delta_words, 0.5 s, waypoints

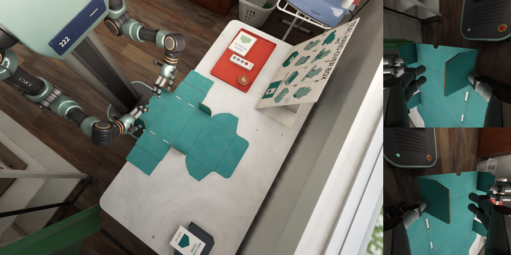R -267 801 278, 34 79 52, 43 -62 66, 82, tips 0 -50 146, 12 49 147, -12 49 147. L -173 801 420, -34 79 -51, 43 61 66, 81, tips 0 50 145, 12 -48 146, -12 -48 146. Base. Camera 853, -4 96 28, 100 4 0

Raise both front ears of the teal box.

R right 0 tipaway 0 open 1t500500499i500500500m500500500 L right 0 tipaway 0 close 1t500499499i500500500m500500500 B492498502
